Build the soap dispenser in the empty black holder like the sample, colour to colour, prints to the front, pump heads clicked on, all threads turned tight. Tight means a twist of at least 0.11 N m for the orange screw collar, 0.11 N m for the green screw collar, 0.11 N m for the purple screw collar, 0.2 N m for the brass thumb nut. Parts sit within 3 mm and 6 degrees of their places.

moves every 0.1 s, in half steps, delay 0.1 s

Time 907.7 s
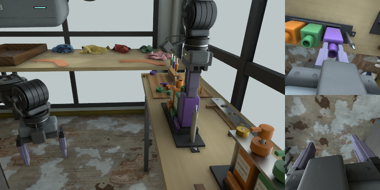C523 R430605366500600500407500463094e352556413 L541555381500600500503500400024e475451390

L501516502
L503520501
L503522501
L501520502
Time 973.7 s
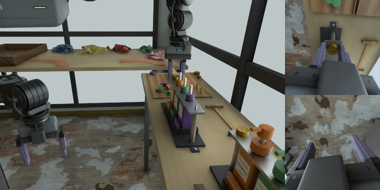C523 R430605366500600500407500463094e352556413 L537560429500600500600500505034e486448396

L500500500500388500500e512468519
L500498500500388500500
L500498500500390500500
L500500500500388500500
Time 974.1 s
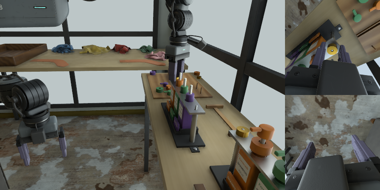C523 R430605366500600500407500463094e352556413 L537560428500600500562500579034e488442399

L500500500500388500500e511470521
L500500500500388500500
L500500500500388500500
L500500500500390500500
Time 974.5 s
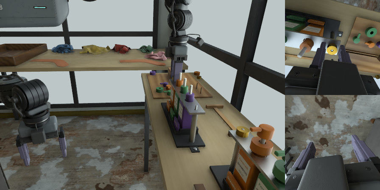C523 R430605366500600500407500463094e352556413 L537560429500600500480500598034e491436404

L500500500500390500500e514474529
L500500500500388500500
L500500500501388502500
L500500500501388502500
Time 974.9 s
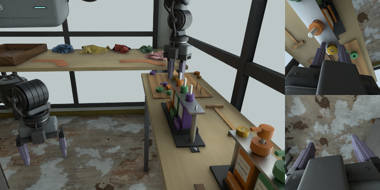C523 R430605366500600500407500463094e352556413 L537560428500600500413501550034e494431410

L500500500500388500500e516476532
L500500500500390500500
L500500500500398500500
L500500500500424500500
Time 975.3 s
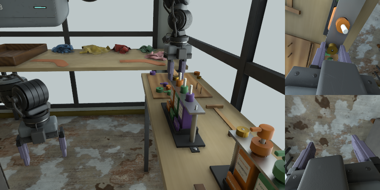C523 R430605366500600500407500463094e352556413 L537560429500600500406500467034e498426417

L500500500500448500500
L500500500500458500500e509494518
L500500500500460500500e526478556
L501500502500460500500e557466628
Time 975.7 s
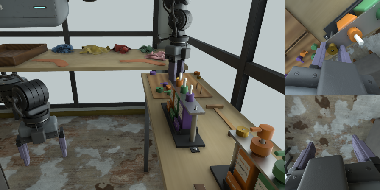C523 R430605366500600500407500463094e352556413 L537560428500600500431500427034e500424421

L500498500500474500500e552478617
hold
hold
hold
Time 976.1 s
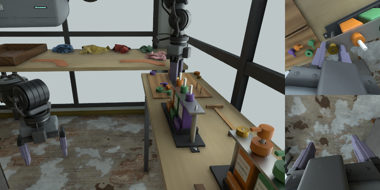C523 R430605367500600500407500463094e352556413 L537560429500600500447500415034e509419440

L501500502500500500481
L501500502
hold
hold
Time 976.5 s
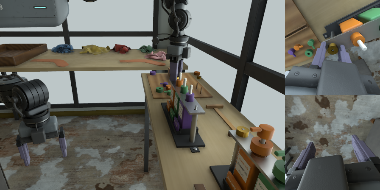C523 R430605366500600500407500463094e352556413 L537560429500600500447500415028e509419440

L500500500500504500500
L500500500500538500500
L500500500500582500500e488502472
L500500500500606500500
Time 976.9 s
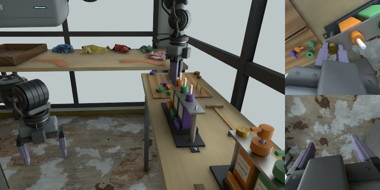C523 R430605366500600500407500463094e352556413 L537560428500600500437500422024e508419439

L501500502502612499500e468514427
L500500500500612500500e458524407
L500500500500612500500
L500500500502610499500
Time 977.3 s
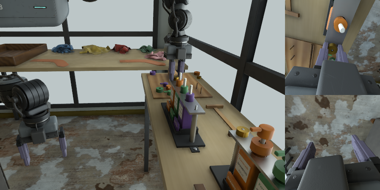C523 R430605366500600500407500463094e352556413 L537560429500600500400500495023e502422425

L500500500499612498500
L500500500499612498500
L500500500500610500500
L500500500500610500500e483518470
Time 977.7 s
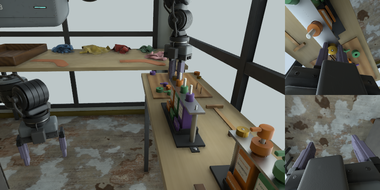C523 R430605366500600500407500463094e352556413 L537560428500600500431500572023e497427415

L500500500499612498500
L500500500499612498500
L500500500500612500500e487522473
L498500501500612500500
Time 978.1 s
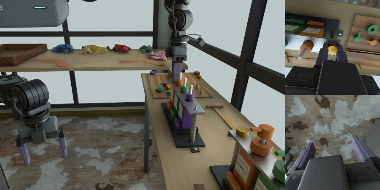C523 R430605366500600500407500463094e352556413 L537560428500600500509500600023e493432408

L498500501500612500500
L498500501500612500500e487524478
L498500501500612500500
L499500503500610500500
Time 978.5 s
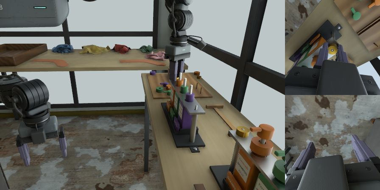C523 R430605366500600500407500463094e352556413 L537560428500600500582500558023e490438403

L501500502500610500500e491526482
L501500502500612500500
L501500502500612500500
L501500502500612500500e493528486
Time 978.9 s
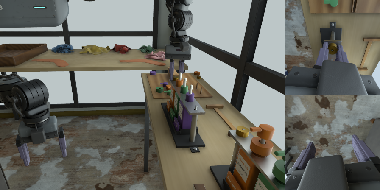C523 R430605366500600500407500463094e352556413 L537560428500600500597500477023e487444398

L501500502500612500500
L501500502500612500500
L501500502500612500500e496524491
L501500502500610500500
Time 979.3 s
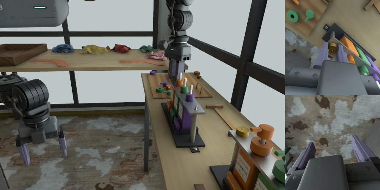C523 R430605366500600500407500463094e352556413 L537560428500600500545500411023e485450394

L501500502500610500500
L501500502500592500500
L501500502500568500500e498512496
L501500502500556500500
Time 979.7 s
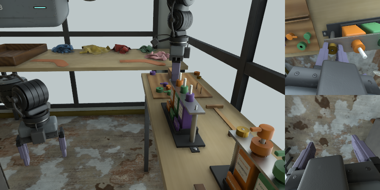C523 R430605366500600500407500463094e352556413 L537560428500600500468500405023e483456392

L501500502500552500500e493532490
L501500502500538500500e488550486
L500500500500516500500
hold
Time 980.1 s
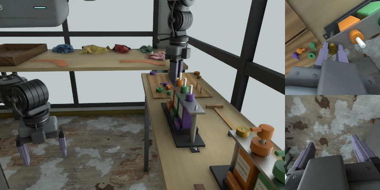C523 R430605366500600500407500463094e352556413 L537560428500600500436500423023e482462390

hold
L500500500500500500511
hold
hold
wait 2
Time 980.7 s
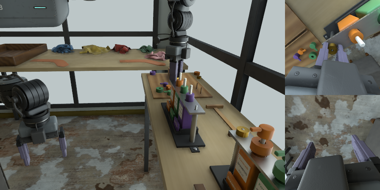C523 R430605366500600500407500463094e352556413 L537560428500600500434500424024e481463390

hold
hold
L500500500500470500500
L500500500500424500500
L501500502500396500500
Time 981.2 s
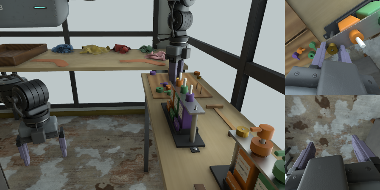C523 R430605366500600500407500463094e352556413 L537560428500600500442500419034e482463390

L501500502500388500500
L500500500500390500500
L499500498500390500500e507470510
L500500500500388500500
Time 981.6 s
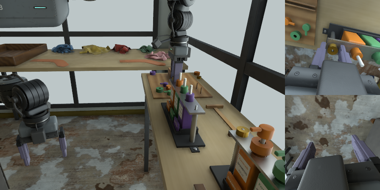C523 R430605366500600500407500463094e352556413 L537560429500600500520500402034e483459391

L500498500500388500500
L500500500500388500500
L502500499500388500500e512470514
L500500500500388500500
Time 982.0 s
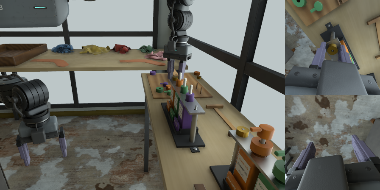C523 R430605366500600500407500463094e352556413 L537560429500600500587500451034e484453393

L500498500500390500500
L500500500500390500500e510474515
L500500500500388500500
L500500500500388500500
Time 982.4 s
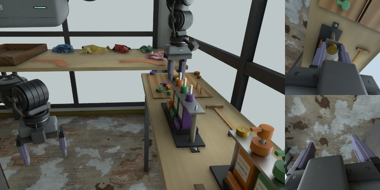C523 R430605366500600500407500463094e352556413 L537560428500600500594500534034e487446397

L500500500500388500500e509470518
L500500500500388500500
L500500500500388500500
L500500500500390500500e512470523
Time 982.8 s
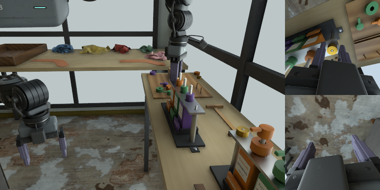C523 R430605366500600500407500463094e352556413 L537560429500600499535501594034e489440401

L500500500500388500500
L500498500501388502500
L500498500501390502500
L499500498502388499500e514476529
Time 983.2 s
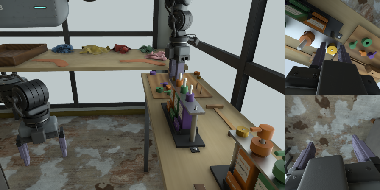C523 R430605366500600500407500463094e352556413 L537560429500600500452500588034e492434406

L500500500502388499500
L500500500500388500500
L500500500500388500500
L500500500500390500500
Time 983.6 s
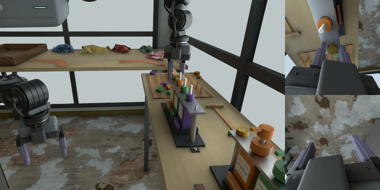C523 R430605366500600500407500463094e352556413 L537560428500600500402500521034e496429412

L500500500500390500500
L500500500500408500500
L500500500500436500500e513488525
L500500500500452500500
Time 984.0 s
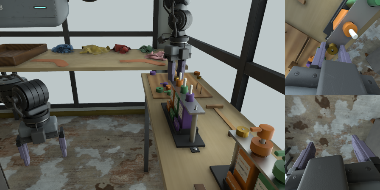C523 R430605366500600500407500463094e352556413 L537560428500600500416500445034e499425419

L500500500500458500500
L501500502500460500500e538474580
L500500500500466500500e562468637
L500498500500480500500e541486596
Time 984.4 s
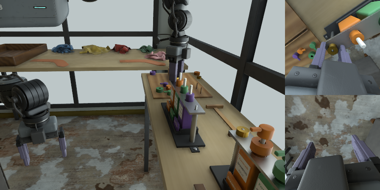C523 R430605366500600500407500463094e352556413 L537560428500600500440500420034e504421428

hold
hold
hold
L501500502500502500481
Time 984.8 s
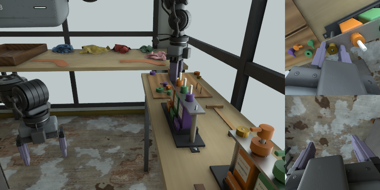C523 R430605366500600500407500463094e352556413 L537560428500600500447500415034e509420440

hold
L500500500500500500500
hold
hold
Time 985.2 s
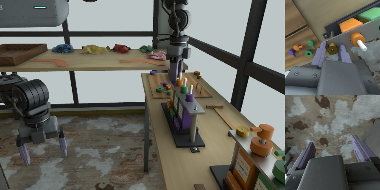C523 R430605366500600500407500463094e352556413 L537560429500600500447500415034e509420440

hold
hold
hold
L500500500500514500500
L500500500500558500500
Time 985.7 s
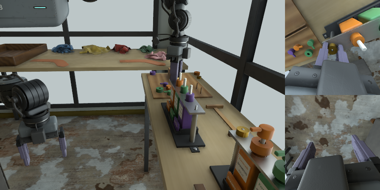C523 R430605366500600500407500463094e352556413 L537560428500600500447500415024e509420440

L500500500500600500500
L501500502500614500500e474508439
L501500502500616500500e460522411
L500500500500616500500
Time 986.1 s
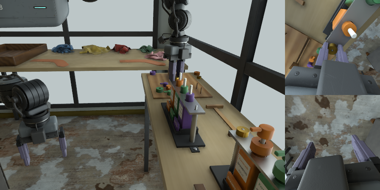C523 R430605366500600500407500463094e352556413 L537560428500600500407500464023e505421432

L500500500502616499500
L500500500501616497500
L500500500499616498500
L500500500500616500500
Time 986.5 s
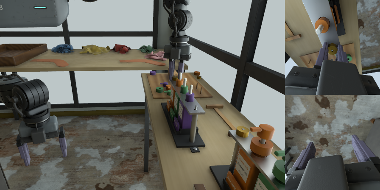C523 R430605366500600500407500463094e352556413 L537560428500600500413500550023e498426418

L500500500500616500500
L500500500500616500500e485520470
L500500500500616500500
L500500500499616498500
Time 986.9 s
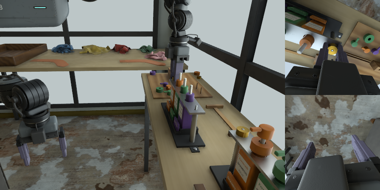C523 R430605366500600500407500463094e352556413 L537560428500600500485500599023e495431410

L500500500499616498500e485524474
L500500500500616500500
L500500500500616500500
L500500500500616500500e489528479
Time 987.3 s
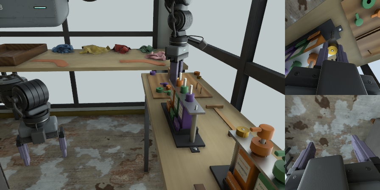C523 R430605366500600500407500463094e352556413 L537560428500600500567500574023e491436404

L501500502500616500500
L501500502500616500500
L501500502500616500500e488526481
L501500502500618500500
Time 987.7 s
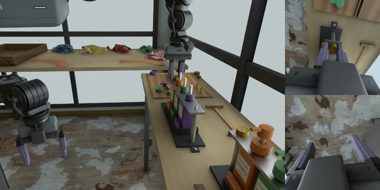C523 R430605366500600500407500463094e352556413 L537560428500600500600500494023e488443399

L501500502500616500500
L501500502500616500500e490526485
L501500502500616500500
L501500502500616500500
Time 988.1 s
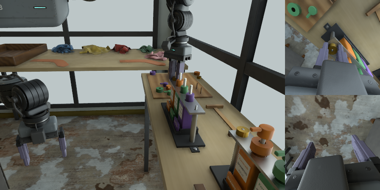C523 R430605366500600500407500463094e352556413 L537560428500600500558500418023e486449395

L501500502500616500500e492526488
L501500502500616500500
L501500502500602500500
L501500502500558500500
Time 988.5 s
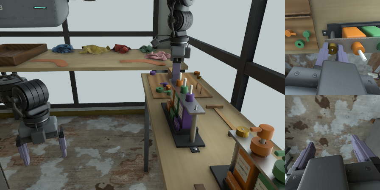C523 R430605366500600500407500463094e352556413 L537560428500600500473500404023e484456392

L501500502500520500500
hold
hold
L501500502500502500514
hold
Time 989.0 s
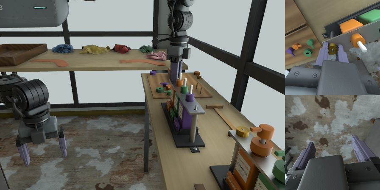C523 R430605366500600500407500463094e352556413 L537560428500600500450500413024e483458392

hold
hold
hold
hold
L499494498
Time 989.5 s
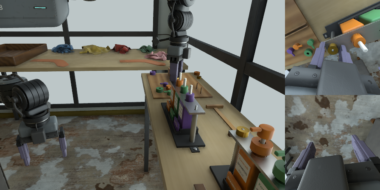C523 R430605366500600500407500463094e352556413 L537560429500600500449500414038e483458392

L499478498e494478501
L502462504
L510452515500496500500
L519456533500488500500
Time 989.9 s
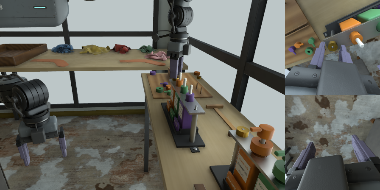C523 R430605366500600500407500463094e352556413 L537556429500600500449500414038e483454392

L532480560500478500500
L544504583500472500500
L552522595500468500500e591512557
L555532597500466500500e589514563
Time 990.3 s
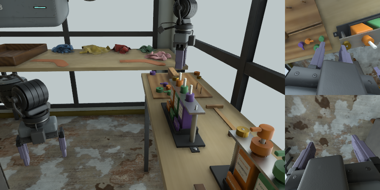C523 R430605366500600500407500463094e352556413 L544551441500600500463500407038e493452398

L554534598500466500500
L554534598500468500500
L554534598502468499500
L554534598502466499500
